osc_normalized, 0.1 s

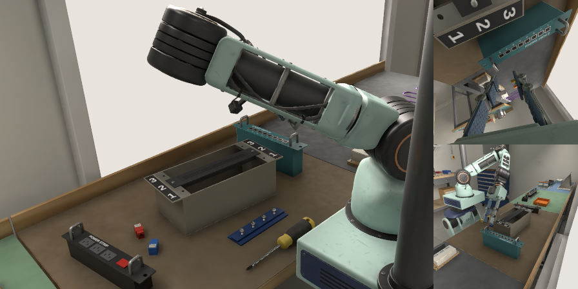R 444 -213 168, 10 -67 -73, 97 -10 22, 37. Base. Camera -281 625 639, 70 -57 -44, -65 -75 -6

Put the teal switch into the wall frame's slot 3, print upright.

[0.039, -0.013, 0.002, 0.117, -0.169, -0.093, 0.43, 0.000, 0.000, 0.000]
